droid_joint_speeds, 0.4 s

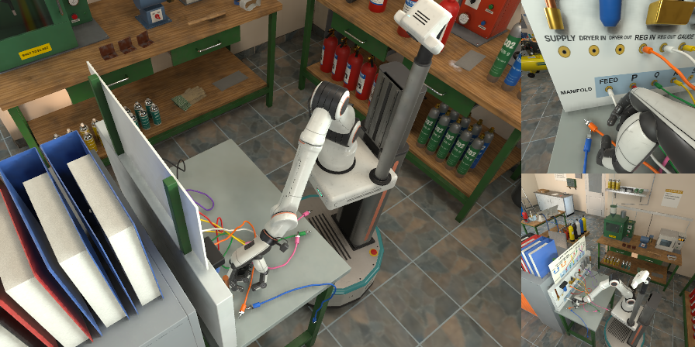R joints -35 29 119 47 -23 25, 612 377 38, 18 53 -83, 95 -31 0, 11, tips 24 44 154, 25 89 156, 9 61 105, -14 57 94, -30 55 84. Torso joints 540. Base. Camera 831 952 1409, -26 -58 -77, -92 39 1

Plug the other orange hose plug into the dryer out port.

[0.03, 0.03, -0.02, -0.16, 0.02, 0.12, 0.92, 0.000, 0.000, 0.000, 0.000, 0.000, 0.000, 0.000, 0.000, 0.000, 0.000, 0.000, 0.000, 0.000, 0.000, 0.000, 0.000, 0.000, 0.000, 0.000]
